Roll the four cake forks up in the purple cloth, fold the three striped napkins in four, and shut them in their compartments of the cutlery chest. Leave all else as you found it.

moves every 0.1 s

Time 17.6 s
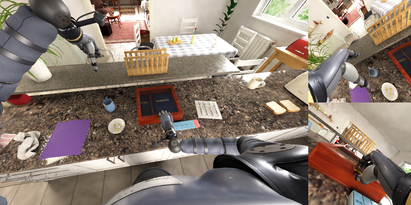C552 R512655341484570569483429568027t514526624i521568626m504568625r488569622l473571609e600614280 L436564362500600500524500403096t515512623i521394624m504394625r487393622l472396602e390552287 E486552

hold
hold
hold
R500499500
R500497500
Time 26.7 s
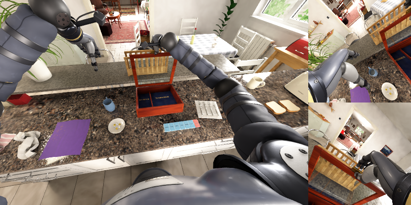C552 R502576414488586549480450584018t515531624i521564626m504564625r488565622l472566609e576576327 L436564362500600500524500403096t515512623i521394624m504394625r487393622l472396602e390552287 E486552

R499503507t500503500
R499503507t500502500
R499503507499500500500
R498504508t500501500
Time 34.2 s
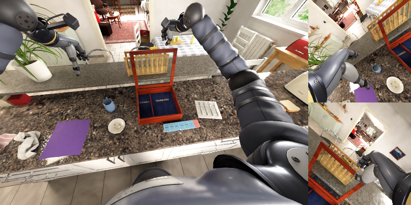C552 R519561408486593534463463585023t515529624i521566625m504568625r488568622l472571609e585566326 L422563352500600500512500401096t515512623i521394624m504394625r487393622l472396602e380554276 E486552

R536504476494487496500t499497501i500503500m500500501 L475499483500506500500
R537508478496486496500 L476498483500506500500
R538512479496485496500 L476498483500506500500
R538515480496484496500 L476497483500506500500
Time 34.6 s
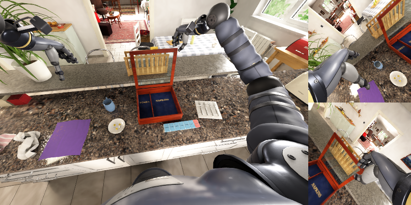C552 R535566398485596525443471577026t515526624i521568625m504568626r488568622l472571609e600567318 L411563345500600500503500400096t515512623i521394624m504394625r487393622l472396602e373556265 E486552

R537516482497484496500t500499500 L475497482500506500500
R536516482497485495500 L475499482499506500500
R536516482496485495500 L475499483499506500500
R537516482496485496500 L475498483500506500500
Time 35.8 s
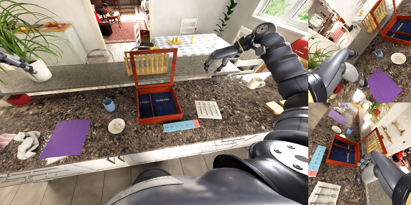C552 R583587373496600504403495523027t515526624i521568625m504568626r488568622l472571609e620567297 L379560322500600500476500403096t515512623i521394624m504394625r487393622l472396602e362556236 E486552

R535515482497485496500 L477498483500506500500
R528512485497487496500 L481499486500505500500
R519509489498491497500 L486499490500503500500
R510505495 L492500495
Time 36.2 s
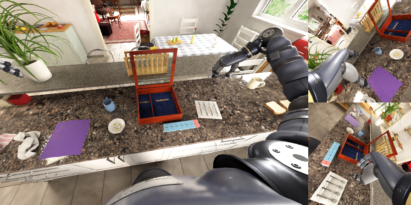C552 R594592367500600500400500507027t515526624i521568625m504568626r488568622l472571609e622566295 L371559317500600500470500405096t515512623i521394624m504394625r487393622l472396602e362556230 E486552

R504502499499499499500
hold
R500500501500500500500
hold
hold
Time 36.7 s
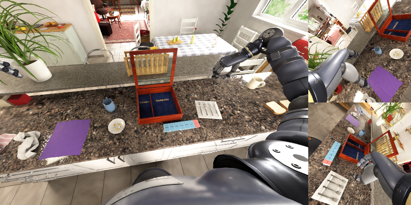C552 R594592367500600500400500506027t515526624i521568625m504568626r488568622l472571609e622566295 L371560317500600500470500405096t515512623i521394624m504394625r487393622l472396602e362556229 E486552

R501500499 B500500501
R501500498 L499500499 B500500502
R502500498 L498500498 B500500504
R503500498500501500500 L498500496 B500500506
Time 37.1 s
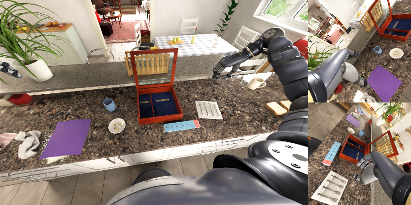C552 R595592367500600500400500506027t515526624i521568625m504568626r488568622l472571609e623566294 L371560316500600500470500405096t515512623i521394624m504394625r487393622l472396602e362556229 E486552

R503500498 L497500495500499500500 B500500509
R504499497500501500500 L497500495 B500500510
R507499495500501500500 L497499496500499500500 B500500511
R510500493500502500500 L498499497 B500500512
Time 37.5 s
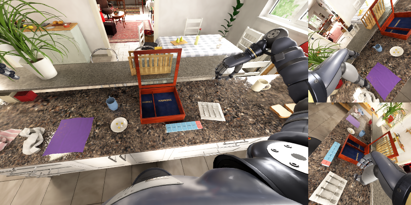C552 R598592365500600500400500508027t515526624i521568625m504568626r488568622l472571609e624565292 L370560315500600500471500404096t515512623i521394624m504394625r487393622l472396602e362555228 E486552

R512500493500502500500 L498500497 B500500514
R512500492500502500500 L498500496500499500500 B500500516
R513500491500503500500 L498500496 B500500517
R514500489500503500500 L498500497 B500500518
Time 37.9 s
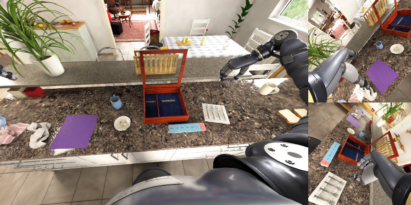C552 R603592362500600500401500512027t515526624i521568625m504568626r488568622l472571609e627563287 L369560313500600500472500404096t515512623i521394624m504394625r487393622l472396602e362555226 E486552

R516499488500503500500 L498500498 B500500519
R517499487500504500500 L498499498500499500500 B500500520
R518500486500504500500 L498499497 B500500521
R519500485500504500500 L499500497 B500500522
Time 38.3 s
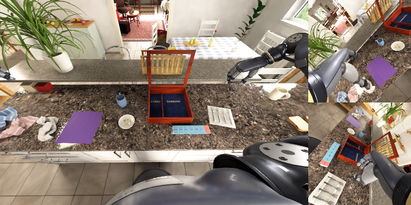C552 R610592356500600500402500518027t515526624i521568625m504568626r488568622l472571609e631556278 L368559312500600500473500404096t515512623i521394624m504394625r487393622l472396602e362555225 E486552

R519500484500504500500 L499500497 B500500523
R520499484500504500500e507479479 L498500498 B500500523
R521499483500504500500 B500500524
R521500482500505500500 L499500499500499500500 B500500524
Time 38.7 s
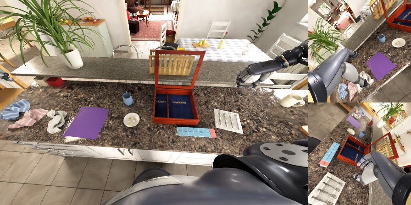C552 R619592349500600500403500524027t515526624i521568625m504568626r488568622l472571609e634547269 L367559312500600500473500404096t515512623i521394624m504394625r487393622l472396602e362555225 E486552

R521501481500505500500 B500500524
R521500480500505500500 B500500524
R520499479500505500500 L500500499 B500500525
R520499479500505500500 B500500525
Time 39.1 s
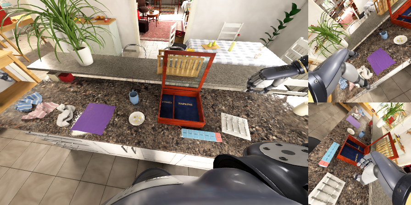C552 R628592340500600500405500531027t515526624i521568625m504568626r488568622l472571609e634538260 L367559311500600500474500404096t515512623i521394624m504394625r487393622l472396602e362554224 E486552

R520500479500504500500 B500500524
R520500479500504500500 L500500501 B500500523
R519500478500505500500 Le499498499 B500500523
R518500478500505500500e497486484 L501500501 B500500523
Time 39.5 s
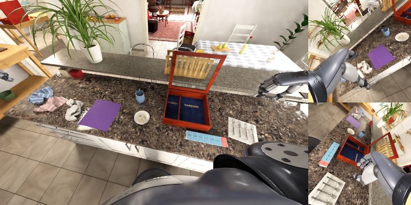C552 R636592330500600501408500538027t515526624i521568625m504568626r488568622l472571609e634532252 L367559311500600500474500404096t515512623i521394624m504394625r487393622l472396602e362554224 E486552

R517500478499505500500 B500500522
R517500479499504500500 L501500501 B500500521
R516500479500504500500 L501500502500501500500 B500500520
R515500480500504499500 L502500503 B500500519
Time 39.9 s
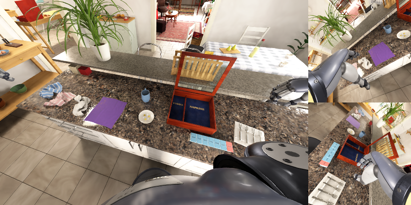C552 R644592321500600500410500544027t515526624i521568625m504568626r488568622l472571609e633528246 L368559312500600500473500404096t515512623i521394624m504394625r487393622l472396602e362554224 E486552

R514500480500504499500 L502500503 B500500517
R513500481500504500500e497493489 L502500502 B500500516
R512500482500504500500e497493491 L502500502500501500500 B500500515
R511500484499503500500 L501499502 B500500514
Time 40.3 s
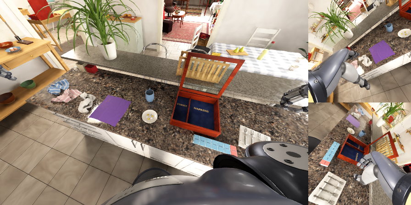C552 R649592313500600500413500549027t515526624i521568625m504568626r488568622l472571609e631525241 L369559313500600500472500404096t515512623i521394624m504394625r487393622l472396602e362554225 E486552

R509500485500503500500 L501500503 B500500512
R509500486500503500500 L502500503 B500500511
R508500487500502500500 L503500503500501500500 B500500509
R507500489500502500500 L503499503 B500500508
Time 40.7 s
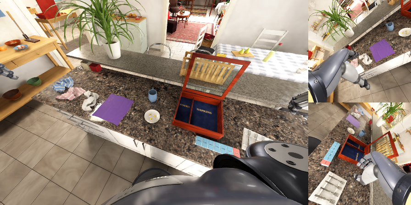C552 R653592307500600500415500552027t515526624i521568625m504568626r488568622l472571609e630525237 L369559314500600500471500404096t515512623i521394624m504394625r487393622l472396602e362554227 E486552

R506500491500502500500 L503500504500501500500 B500500505
R505500492 L503500504 B500500504
R504499493500501500500 L503500504500501500500
R502500495 L502500504
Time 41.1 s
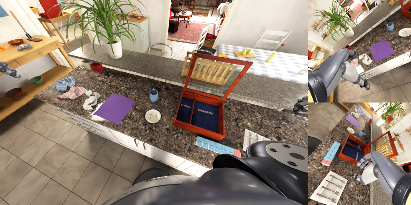C552 R655592304500600500416500554027t515526624i521568625m504568626r488568622l472571609e630525235 L371559316500600500470500405096t515512623i521394624m504394625r487393622l472396602e362555228 E486552

R502500496500501500500 L502500503
R501500497 L502500502
hold
R500500500
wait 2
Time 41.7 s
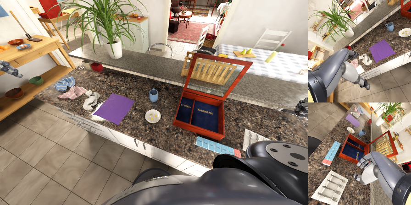C552 R655592303500600500416500555027t515526624i521568625m504568626r488568622l472571609e629525234 L371559317500600500470500405096t515512623i521394624m504394625r487393622l472396602e362555229 E486552

E501500
E516500
E542500
E567500
E575500
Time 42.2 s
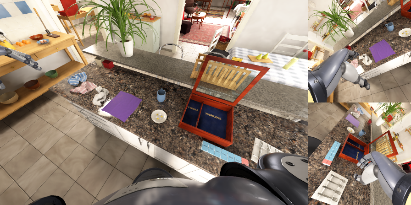C552 R663592281500600500425500566027t515526624i521568625m504568626r488568622l472571609e628525216 L384559334500600500457500410096t515512623i521394624m504394625r487393622l472396602e363555248 E494552

E560500
hold
hold
hold
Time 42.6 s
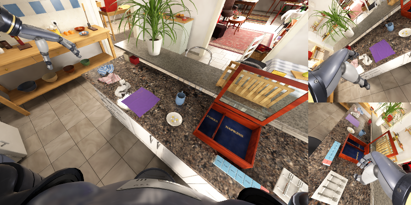C552 R670592247500600500440500580027t515526624i521568625m504568626r488568622l472571609e622525191 L407559355500600500440500420096t515512623i521394624m504394625r487393622l472396602e369555276 E505552

hold
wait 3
R500501500 L500501500
R500505500e500505500 L500505500e500505500
R500511500e500511500 L500511500e500512500
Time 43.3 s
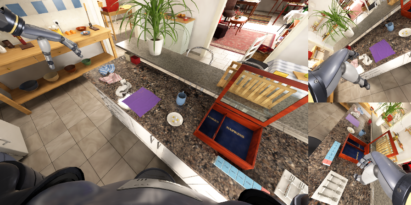C552 R670592246500600500440500580027t515526624i521568625m504568626r488568622l472571609e622525190 L408560356500600500439500421096t515512623i521394624m504394625r487393622l472396602e369555276 E506552

R500516500e500517500 L500516500e500517501
R500520500e500520500 L500520500e500520500
R500524500e500522500 L500524500e499521498
R500525500e501523500 L500525500e499522498
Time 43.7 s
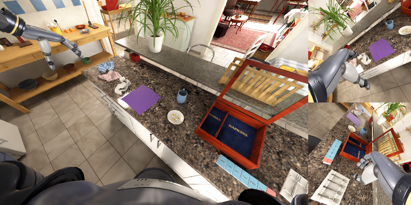C552 R670593246500600500440500580027t515526624i521568625m504568626r488568622l472571609e622525190 L408560356500600500439500421096t515512623i521394624m504394625r487393622l472396602e369555276 E506552

R500523500e500522500 L500522500e500521499
R500522499e500521500 L500522500e500521500
R500521499e500521500 L500522500e500521500
R500521500e500521500 L500521500e500521500
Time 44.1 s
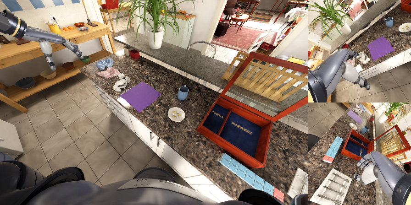C552 R670594246500600500440500580027t515526624i521568625m504568626r488568622l472571609e622525190 L408561356500600500439500421096t515512623i521394624m504394625r487393622l472396602e368555276 E506552

R500520500e500521500 L500519500e500521501
R500520500e500521500 L500520500e500521501
R500521500e500521500 L500521500e500521500
R500521500e500521500 L500522500e500521500
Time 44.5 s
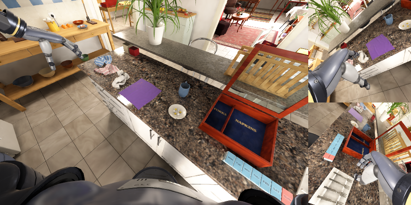C552 R670594246500600500440500580027t515526624i521568625m504568626r488568622l472571609e622525190 L408561356500600500439500421096t515512623i521394624m504394625r487393622l472396602e368555276 E506552

R500521500e500521500 L500521500e500521500
R500521500e500521500 L500521500e500521500
R500520500e500521500 L500520500e500521500
R500521500e500521500 L500521499e500521500
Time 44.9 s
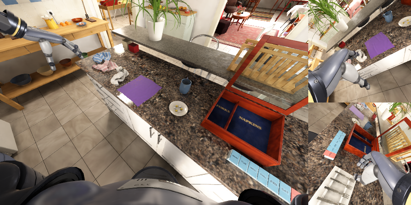C552 R670594246500600500440500580027t515526624i521568625m504568626r488568622l472571609e623525190 L408561356500600500439500421096t515512623i521394624m504394625r487393622l472396602e368555276 E506552

R500521500e500521500 L500520499e500521500
R500521500e500521500 L500521500e500521500
R500520500e500521500 L500521500e500521501
R500519500e499520499 L500520500e501521501
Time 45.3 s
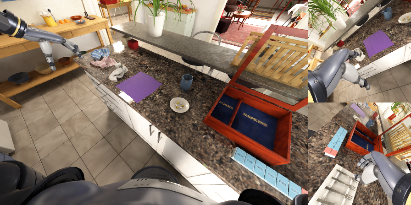C552 R670594246500600500440500580027t515526624i521568625m504568626r488568622l472571609e623525190 L408561356500600500439500421096t515512623i521394624m504394625r487393622l472396602e368555276 E506552

R500516500e499518499 L500516500e501519502
R500511499e498515500 L500511500e501516504
R500506499 L500505500e501509502
hold
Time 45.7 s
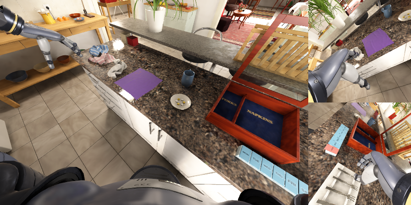C552 R670592246500600500440500580027t515526624i521568625m504568626r488568622l472571609e622524190 L408559356500600500439500421096t515512623i521394624m504394625r487393622l472396602e369555277 E506552

hold
hold
hold
hold
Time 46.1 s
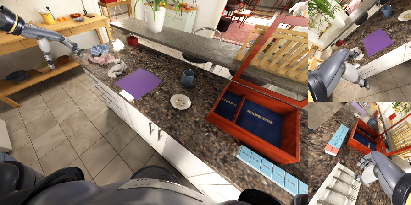C552 R670592246500600500440500580027t515526624i521568625m504568626r488568622l472571609e622524190 L408559356500600500439500421096t515512623i521394624m504394625r487393622l472396602e369555277 E506552

R499506500e501507497
R499513500e502515494
R500521499e503521493
R500526499e504525493
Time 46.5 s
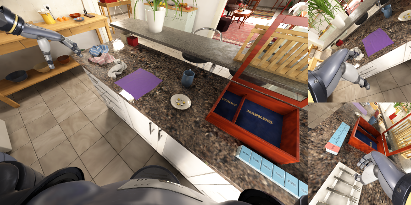C552 R669599245500600500440500580027t515526624i521568625m504568626r488568622l472571609e623530188 L408559356500600500439500421096t515512623i521394624m504394625r487393622l472396602e369555277 E506552

R499529500e504526494
R499528500
R499523499
R499516499
